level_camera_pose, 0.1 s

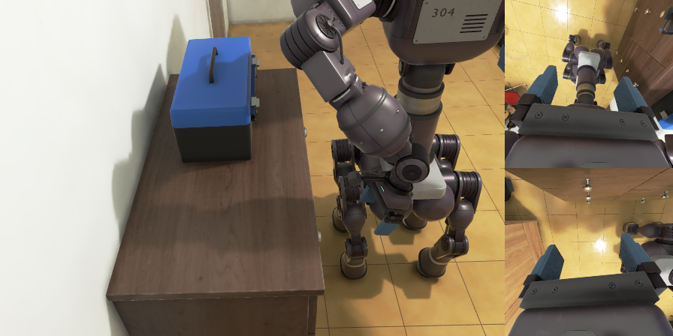R 250 818 730, -34 94 1, -15 -6 99, 94. L 556 489 842, 0 100 0, -100 0 1, 94. Camera 949, -4 66 75, 100 6 0
R563705432466594501485494599094 L639622461500600500400500501094

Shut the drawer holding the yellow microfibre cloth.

done
